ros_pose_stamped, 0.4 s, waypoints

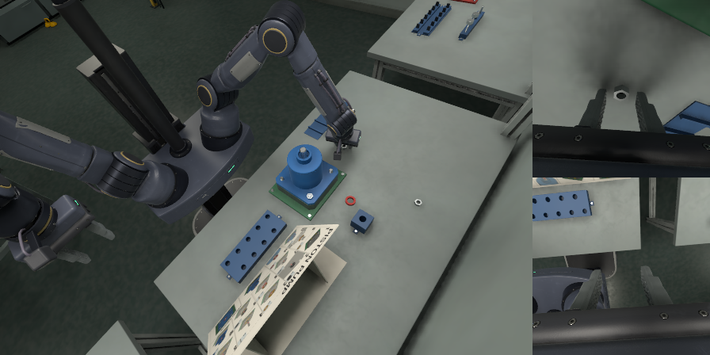R 302 -319 1203, 0 0 -100, 0 -100 0, 50. L 429 409 820, -11 32 -94, -95 -31 0, 38. Base. Camera 733 -143 1649, -46 28 -84, 74 65 -19
right_pose: {position: {x: 0.3019, y: -0.3194, z: 1.2025}, orientation: {x: -1.000, y: 0.000, z: 0.000, w: 0.000}}
right_gripper: {position: 0.0502}
left_pose: {position: {x: 0.4292, y: 0.4094, z: 0.8201}, orientation: {x: -0.796, y: 0.581, z: 0.140, w: 0.100}}
left_gripper: {position: 0.0380}
base: {forward: 0.0000, left: 0.0000, turn_left: 0.000}

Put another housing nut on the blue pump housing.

right_pose: {position: {x: 0.3015, y: -0.3197, z: 1.2025}, orientation: {x: -1.000, y: 0.000, z: 0.000, w: 0.000}}
left_pose: {position: {x: 0.4292, y: 0.4088, z: 0.8156}, orientation: {x: -0.795, y: 0.581, z: 0.139, w: 0.101}}
left_gripper: {position: 0.0090}
base: {forward: 0.0000, left: -0.0001, turn_left: 0.000}
